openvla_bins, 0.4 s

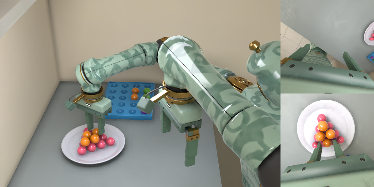R -145 114 1228, 1 84 54, -83 -29 48, 36. L 81 108 822, 2 85 53, -36 -49 79, 110. Base. Camera 813, -1 -85 -53

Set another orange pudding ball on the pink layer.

149 82 150 128 139 135 84 128 128 128 128 128 128 255 128 128 128
